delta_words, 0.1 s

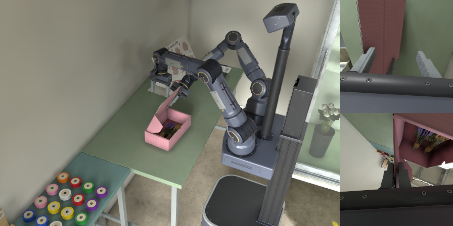R 13 1254 1710, -60 52 -61, 80 45 -41, 8. L -41 1115 1626, -3 100 2, -87 -3 50, 80. Base. Camera 1408, 1 61 79, 100 -1 0

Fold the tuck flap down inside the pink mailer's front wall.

R tipaway 0 close 2 L right 20 down 16 near 9 tipnear 2 tipright 4 B500500500
